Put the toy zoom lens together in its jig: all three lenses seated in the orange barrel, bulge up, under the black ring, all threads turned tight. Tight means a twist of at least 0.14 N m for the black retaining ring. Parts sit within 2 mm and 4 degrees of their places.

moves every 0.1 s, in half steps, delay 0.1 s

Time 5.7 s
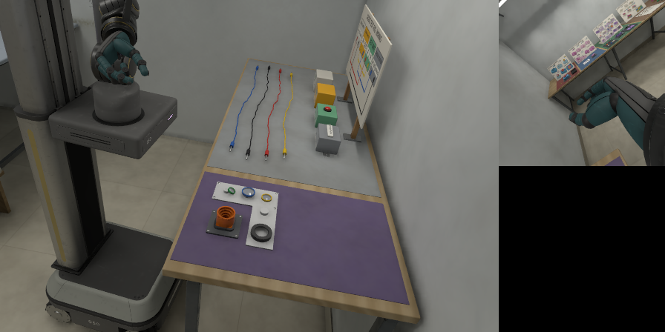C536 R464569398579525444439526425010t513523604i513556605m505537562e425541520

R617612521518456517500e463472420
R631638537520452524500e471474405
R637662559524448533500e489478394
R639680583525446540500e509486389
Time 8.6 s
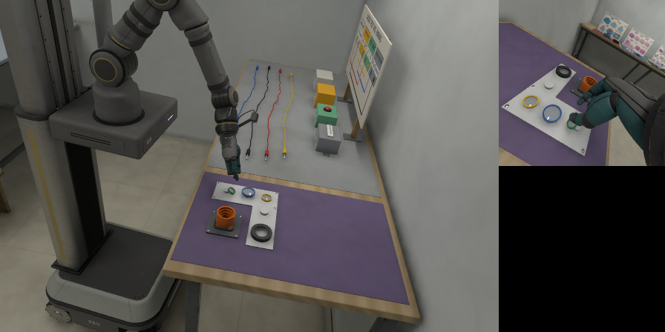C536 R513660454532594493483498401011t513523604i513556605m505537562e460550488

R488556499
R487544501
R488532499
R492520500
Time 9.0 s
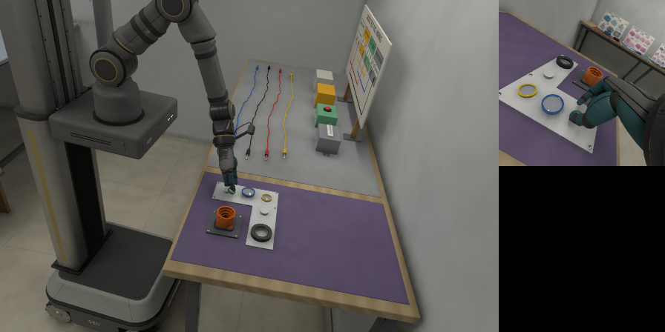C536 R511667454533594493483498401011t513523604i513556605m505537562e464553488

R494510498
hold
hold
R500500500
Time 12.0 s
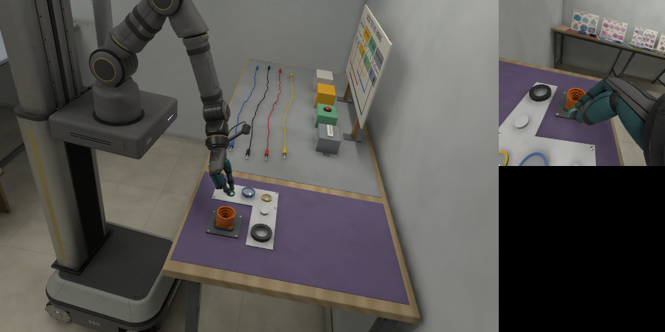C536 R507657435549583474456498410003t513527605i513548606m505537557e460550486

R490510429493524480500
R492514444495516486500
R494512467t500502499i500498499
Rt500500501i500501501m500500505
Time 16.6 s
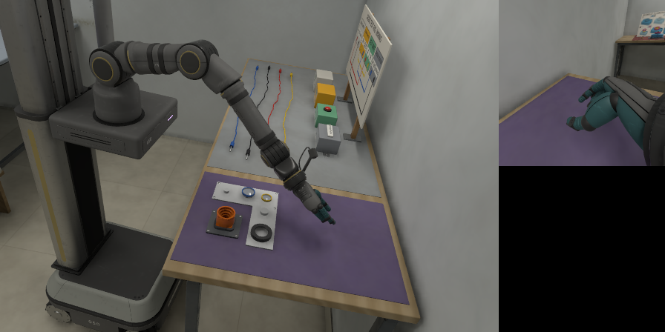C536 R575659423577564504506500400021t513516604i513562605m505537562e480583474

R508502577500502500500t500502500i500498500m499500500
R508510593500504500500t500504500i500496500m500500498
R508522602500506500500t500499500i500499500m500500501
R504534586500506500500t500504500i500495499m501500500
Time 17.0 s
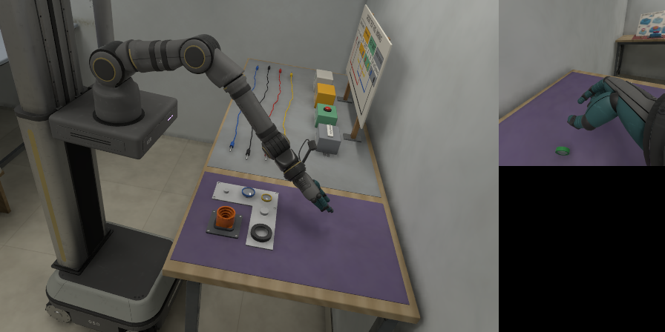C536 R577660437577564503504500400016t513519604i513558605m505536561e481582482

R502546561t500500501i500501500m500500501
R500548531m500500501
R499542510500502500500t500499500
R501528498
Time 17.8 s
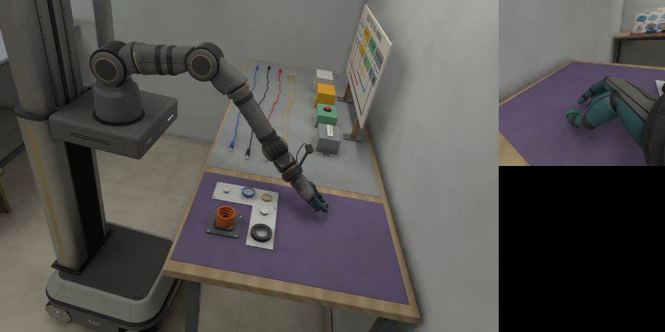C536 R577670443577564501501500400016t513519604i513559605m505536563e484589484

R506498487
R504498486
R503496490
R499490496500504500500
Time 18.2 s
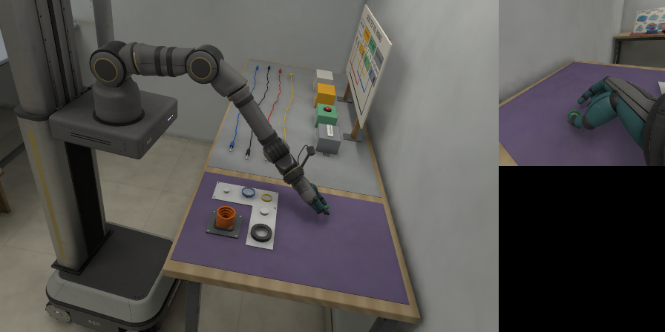C536 R578669441577564501502500400016t513519604i513559605m505536563e484590483

R495482503500512500500
R489480510500520500500
R484486514500524500500
R483496516502522501500
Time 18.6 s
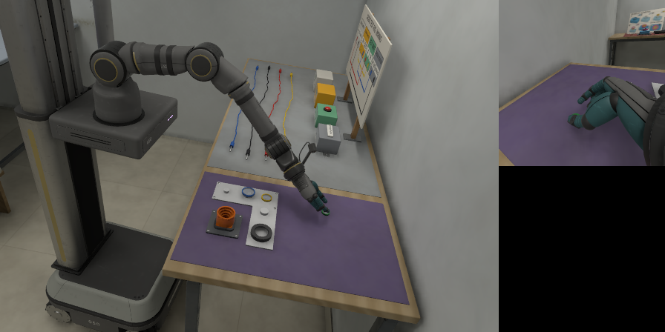C536 R577667442577564494493500400016t513519604i513559605m505536563e484588485

R489500511
hold
hold
hold
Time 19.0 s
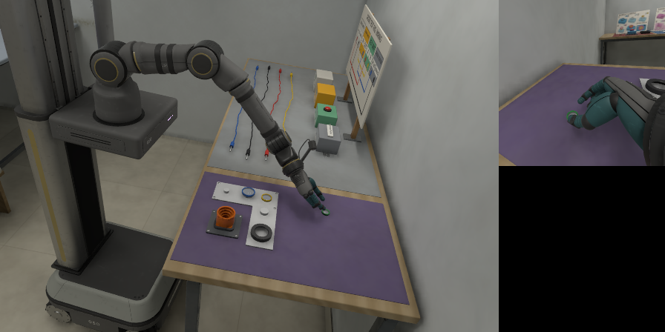C536 R576667443576564490487501401016t513519604i513559605m505536563e484588486

R507504498498504499500t500503500i500498500
R516510496498506499500m500500499
R518520494t500505499i500495499m500500498
R514524495500506500500t499500500i500499500m500501500
R507524496t500503499i500497499m500500499
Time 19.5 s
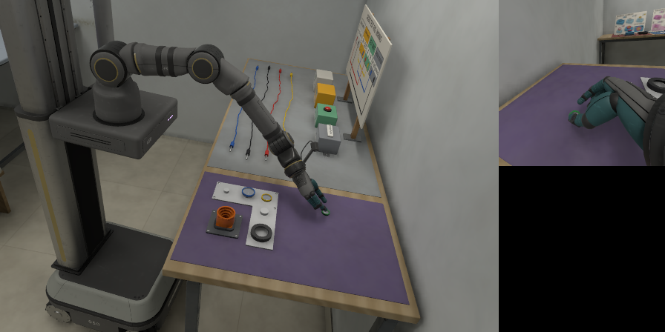C536 R578669443576564488484500401011t513523604i513556605m505536561e484593486

R502518499500502500500t500500501i499500500m500500501
Rt501502500i500498500
R500504500t500503500i500497500m500500498
Rt500501500i500500501m500500501
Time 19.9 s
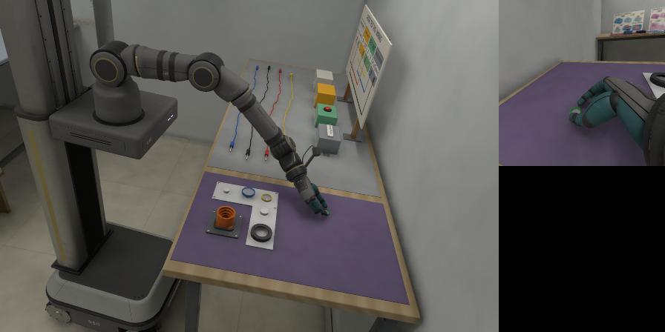C536 R578672442576564487483500401010t513524604i513555605m505536562e485596485

Rt500499500
hold
hold
Rt500504500i500493499
R500500500
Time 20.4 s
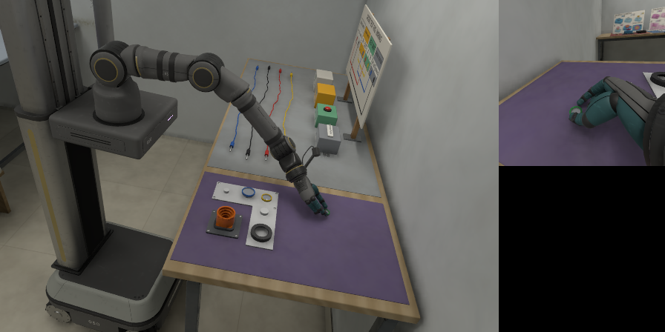C536 R578672443576564487483500401009t513524604i513554606m505536563e485596485

Ri501494500
Rt500504500i501496500
Ri501496500
Rt500500499i500498499
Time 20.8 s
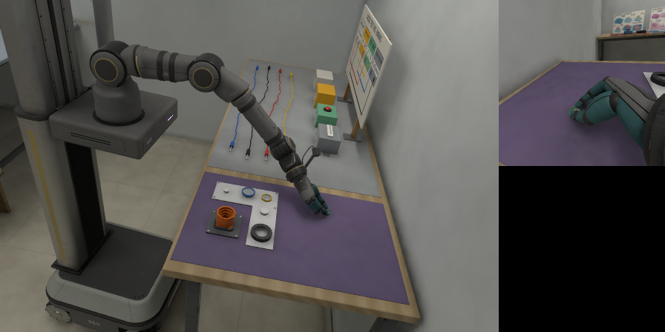C536 R579672443576564487483500401003t513528605i514549606m505536563e485596485

Rt500504499i500494498m500500498
Rm500500497
R499498498
R497492497m500500497
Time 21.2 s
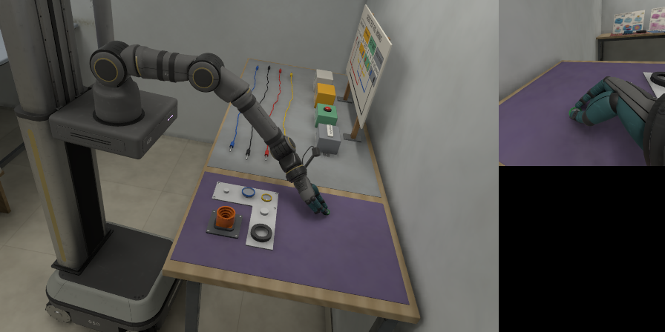C536 R579672443576564487483500401003t513527605i513548605m505536560e485596485

R489480495m500500497
R475466493500502500500
R452454487501506502500
R429448481501512502500
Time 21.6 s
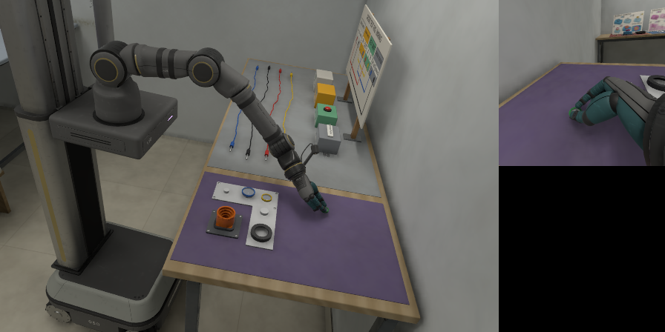C536 R575668442576564486482500402003t513527605i513548605m505537558e484589486

R406450473501516504500
R390454471503520505500
R382464469502522507500
R378470468502524507500
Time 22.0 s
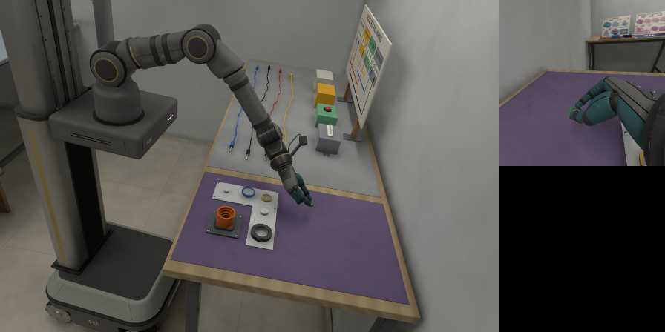C536 R559660437573566480473500404003t513527605i513548605m505537557e479574486

R376478467502526507500
R375482465502526507500
R375488465504526507500
R375492465502526507500
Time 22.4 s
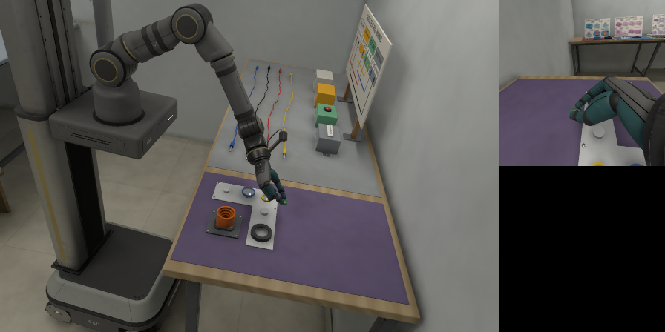C536 R538657432567568471460501408003t513527605i513548605m505537557e473563486

R374498466502526507500
R376502467502524507500
R384506469503520505500
R396508470503516505500
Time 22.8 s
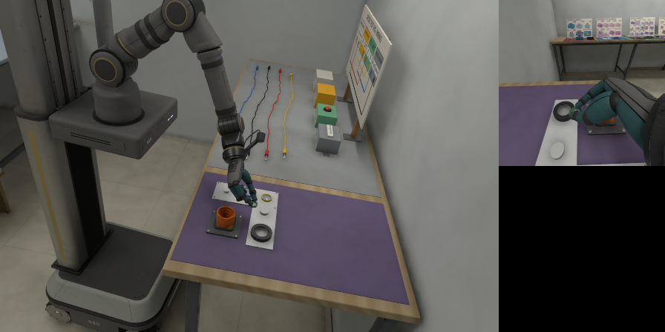C536 R518657426560571463448500415003t513527605i513548605m505537557e468557484

R419510476501512502500
R443510483
R467508491
hold
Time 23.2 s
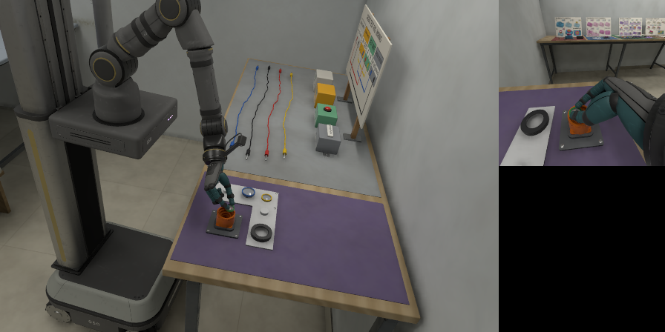C536 R507658423558572461444500417003t513527605i513548605m505537557e466556483

hold
hold
hold
R499506496499500496500
R498512493501500490500
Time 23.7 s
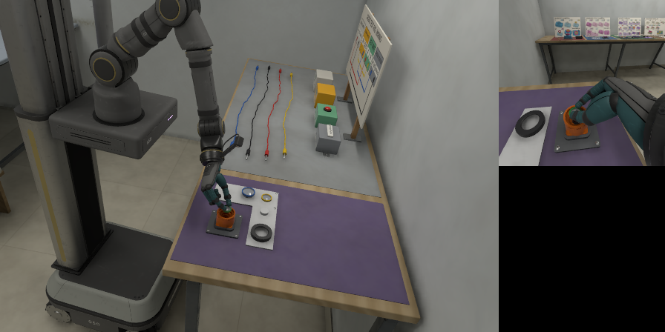C536 R506659423558572461444500417003t513527605i513548605m505537557e466556483

R496516493501500490500e513514499
R497516495
R498516499
R500514500
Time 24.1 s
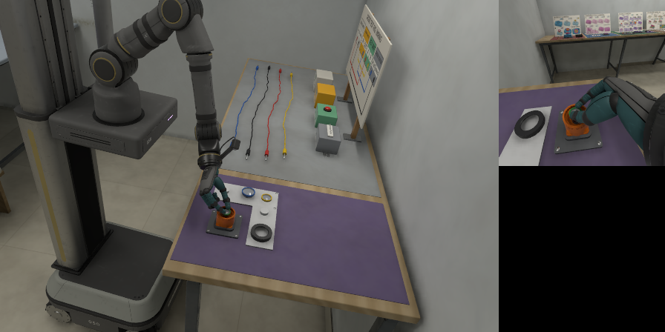C536 R505661422561569461444503417003t513527605i513548605m505537557e468558483

R500512500
R500510500
hold
hold
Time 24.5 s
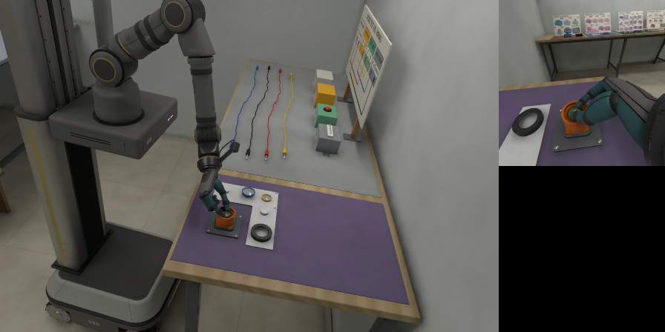C536 R505663422561569461444503417003t513527605i513548605m505537557e469560482

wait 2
R502500501t501504499i501496499
R503500503t500503499i500500499m500500502
R503498503t500501500i500503500
Rt500500499i499504500
R502492501t500499500i499504500m500500502
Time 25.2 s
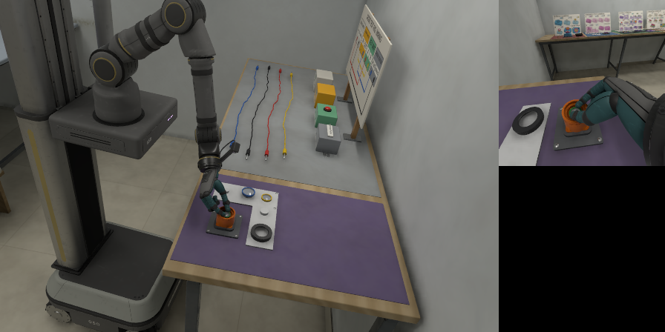C536 R506663422561569461444503417003t513527605i513549605m505537559e469560483

R500488500t500499500i500502500
R500478500i500501500m500500502
R501472502m500500502
R517472521501494498500
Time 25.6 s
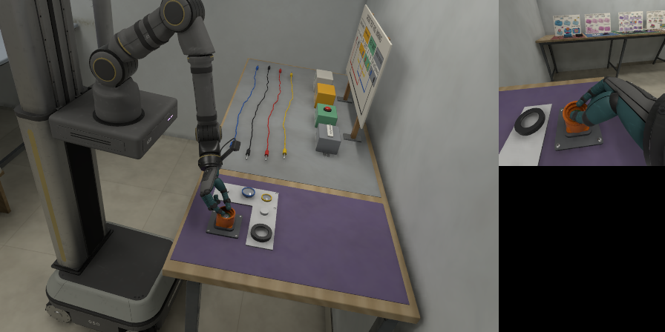C536 R506662422561569461444503417005t513526604i513552605m505537561e468558483

R534478544498488499500
R556488571496480499500
R569500589496472499500
R579514598496468499500
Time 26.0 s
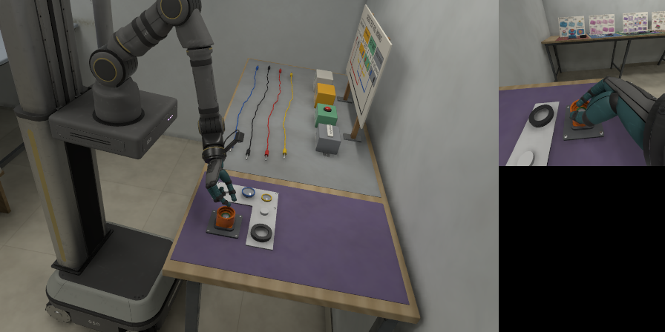C536 R512658430564568465450502414006t513526605i513552605m505537562e467556487

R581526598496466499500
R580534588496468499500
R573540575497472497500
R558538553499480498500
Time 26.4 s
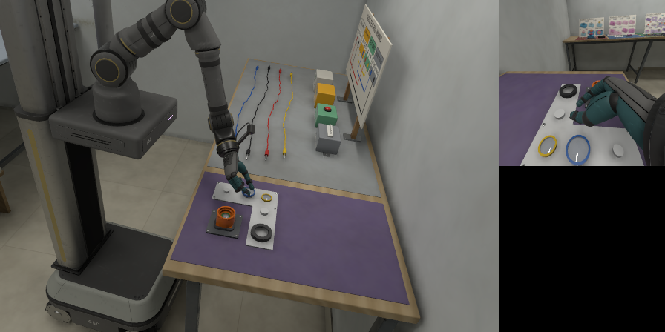C536 R525662446570567475467500406006t513526605i513552605m505537562e472561492

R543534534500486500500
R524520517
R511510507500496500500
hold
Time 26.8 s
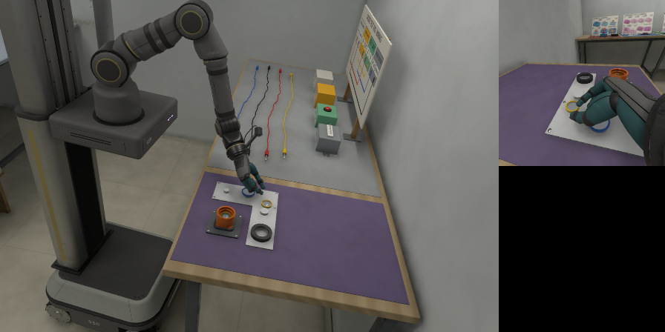C536 R532667452572567480474500404006t513526605i513552605m505537562e475565493

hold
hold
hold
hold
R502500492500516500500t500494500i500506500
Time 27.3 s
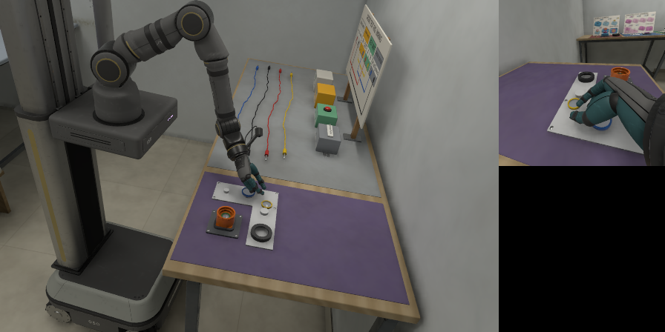C536 R532667453572566481474500403006t513526605i513552605m505537562e475566494

R506500487500530500500t500493500i500507500
R509502484500544500500
R510502486500546500500
R509504488500548500500
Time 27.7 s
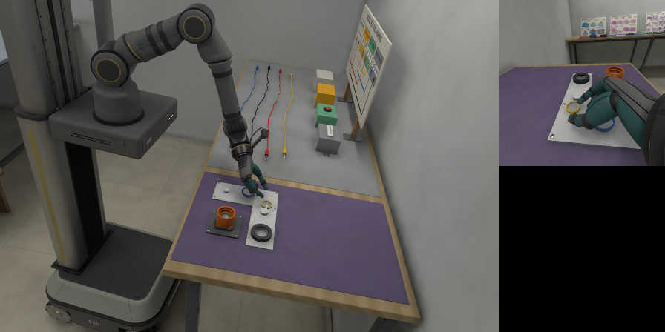C536 R533667450567566467456500410015t512520605i513559605m505537562e477569494

R509504490500548500500
R507504488500548500500
R507506488502548501500
R508508486502544501500
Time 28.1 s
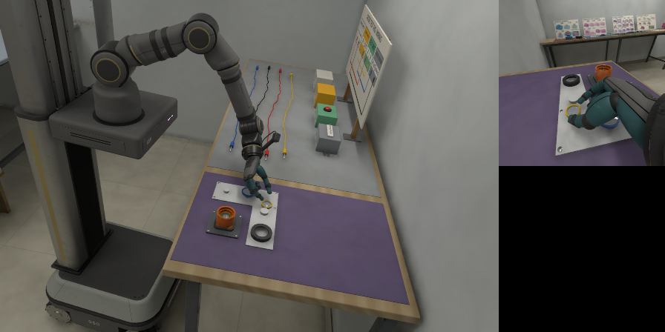C536 R534668448557566452436500424016t512520604i513559605m505537562e479573493

R509512484500540500500
R508514486500526500500
R505516489
R502512492
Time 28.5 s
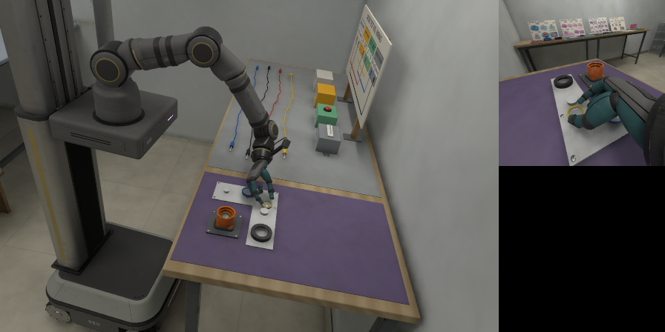C536 R535670445546567441421500439016t512519604i513559605m505537562e482581491

hold
R501502498500500500500
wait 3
Rt500506500i499496500
R498500499
